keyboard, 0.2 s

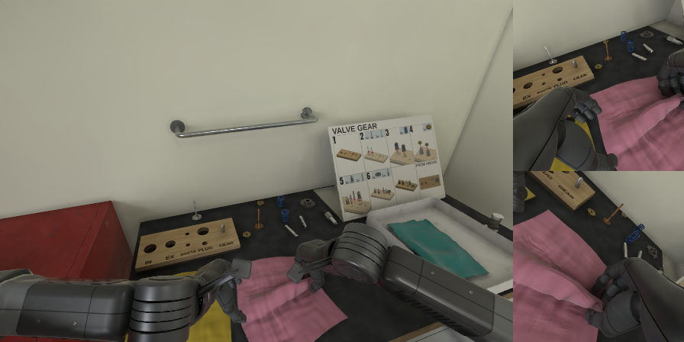R 113 488 359, 2 100 0, -32 0 95, 17, tips 15 29 125, 21 70 125, 4 52 125, -12 47 122, -27 49 109. L -48 451 296, 42 90 10, 22 0 -98, 64, tips 15 -7 124, 21 -86 125, 4 -87 126, -13 -87 122, -28 -89 109. Base. Head 9 20. Camera 504, -1 48 88, 100 2 0

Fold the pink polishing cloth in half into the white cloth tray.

R> r1 x4 middle 0 -2 1 L> w1
